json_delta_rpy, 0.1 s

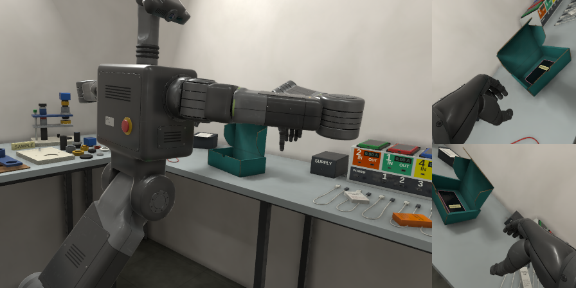R 463 -182 179, 16 7 -98, 90 39 18, 84, tips 15 -3 125, 20 96 125, 4 96 125, -13 97 121, -28 95 107. L 433 307 178, 16 -6 -98, -92 35 -17, 32, tips 15 -23 125, 21 -70 126, 3 -70 125, -13 -70 122, -27 -72 109. Base. Camera -547 -863 395, 69 70 -19, 72 -69 5

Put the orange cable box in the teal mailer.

{"right": {"position": {"x": 0.5, "y": -0.8, "z": -0.4}}, "left": {"position": {"x": 0.5, "y": -0.8, "z": 0.0}, "grip": 0.34}, "base": {"forward": -1.5, "left": -18.2, "turn_left": 1.3}}
